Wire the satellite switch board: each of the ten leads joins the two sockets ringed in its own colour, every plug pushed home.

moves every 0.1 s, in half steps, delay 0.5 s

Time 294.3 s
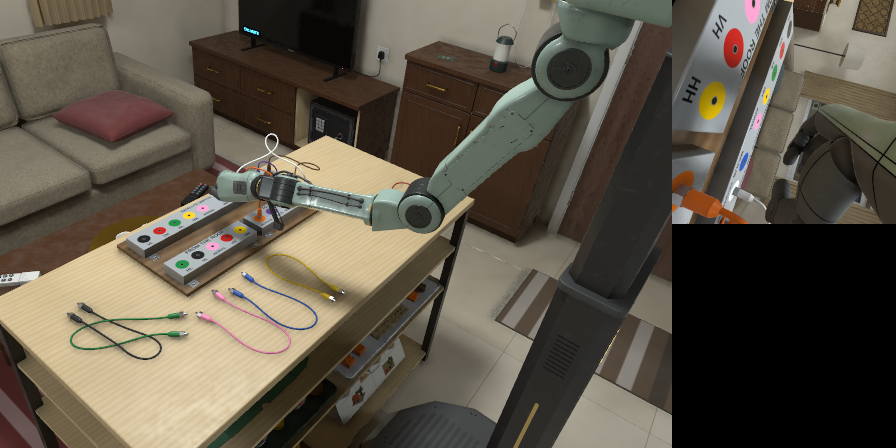C535 R445697571484542589401497483010t522536629i524578631m508552590r487549580e562650497

hold
hold
R502490494
R507476488502498496500
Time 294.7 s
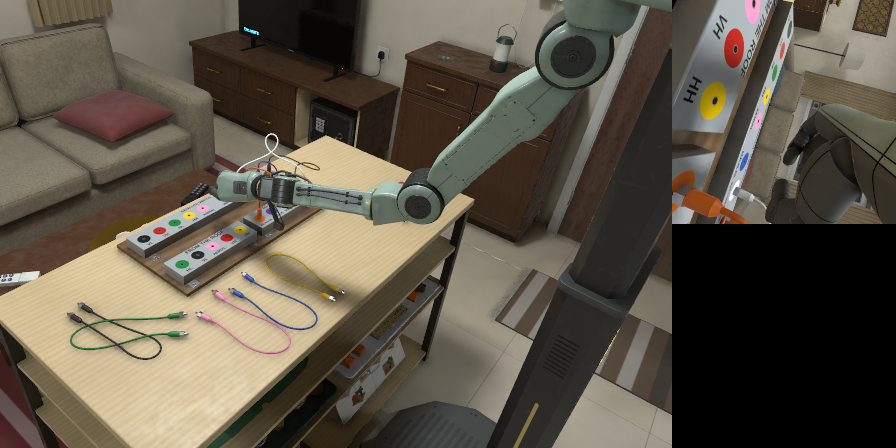C535 R445697571484542589401497483010t522536629i524578631m508552590r487549580e561644497

R511464481502496494500
R513456475502494492500
R516454471501490490500
R518454469501486490500
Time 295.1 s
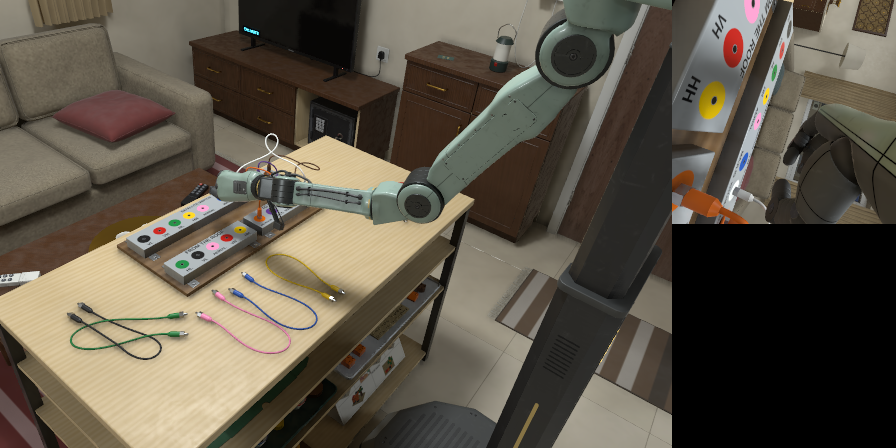C535 R445697571484542589401498483010t522536629i524578631m508552590r487549580e561645497

R522456463499482490500
R525460455497480488500
R529466448495474486500
R531474444495470486500
